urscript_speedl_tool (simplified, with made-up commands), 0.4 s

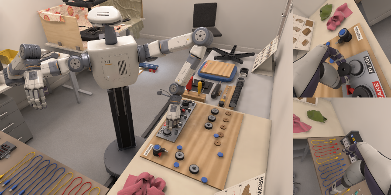R -504 543 788, 0 100 0, 25 0 -97, 96, tips 15 -12 123, 21 106 124, 4 106 125, -13 107 122, -28 104 102. L 98 875 930, 0 100 0, 28 0 96, 32, tips 15 -22 124, 23 -70 125, 6 -70 125, -10 -43 56, -22 -42 51. Base. Camera 959, -3 58 81, 100 5 0

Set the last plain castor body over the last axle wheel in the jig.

right: speedl(in_tool([0.000, 0.000, 0.000, 0.00, 0.00, 0.00]), a=5)
right: rq_move(0)
right: set_thumb([0.000, 0.000, 0.000])
right: set_index([0.000, 0.000, 0.000])
right: set_middle([0.000, 0.000, 0.000])
right: set_ring([0.000, 0.000, 0.000])
right: set_little([0.000, 0.000, 0.000])
left: speedl(in_tool([0.030, -0.010, 0.001, -0.01, 0.02, 0.02]), a=5)
left: rq_move(210)
left: set_thumb([0.000, 0.000, 0.000])
left: set_index([0.000, 0.000, 0.000])
left: set_middle([0.000, 0.000, 0.000])
left: set_ring([0.000, 0.000, 0.000])
left: set_little([0.000, 0.000, 0.000])
set_base([0.000, 0.000, 0.000])
